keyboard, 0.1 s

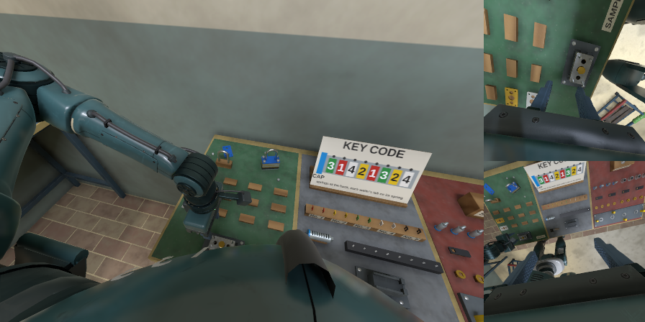R 313 35 159, 0 100 0, 97 0 -24, 110. L -78 472 207, 1 100 0, -25 1 -97, 46. Base. Head 14 48. Camera 1406, 0 74 67, 100 0 0

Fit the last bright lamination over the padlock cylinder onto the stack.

L> a13 f5 w17
